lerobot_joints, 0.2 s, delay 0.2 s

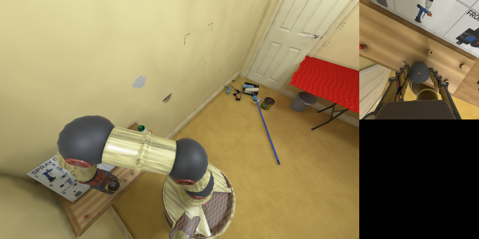R joints -34 14 45 95 0 26 10, 438 274 62, 0 0 -100, 41 -91 0, 56. Torso joints 268. Base. Camera 23 138 950, 37 -47 -80, -78 -62 1
{"j1.pos": -33.8, "j2.pos": 14.0, "j3.pos": 44.8, "j4.pos": 95.2, "j5.pos": 0.0, "j6.pos": 25.6, "j7.pos": 9.5, "grip.pos": 42, "t1.pos": 267.6, "forward.pos": 0.0, "left.pos": 0.0, "turn_left.pos": 0.0}

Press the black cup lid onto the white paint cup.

{"j1.pos": -29.2, "j2.pos": 5.4, "j3.pos": 41.9, "j4.pos": 100.7, "j5.pos": 0.2, "j6.pos": 31.2, "j7.pos": 5.4, "grip.pos": 37, "t1.pos": 267.7, "forward.pos": 0.0, "left.pos": 0.1, "turn_left.pos": 0.0}
